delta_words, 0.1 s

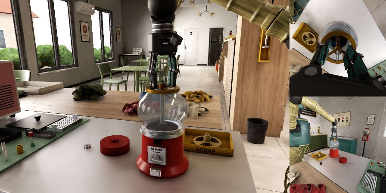R 56 113 674, 0 100 1, -98 1 -21, 48. Base. Camera 415, 0 24 97, 100 2 0

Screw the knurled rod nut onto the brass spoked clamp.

R up 6 open 1 B500500500
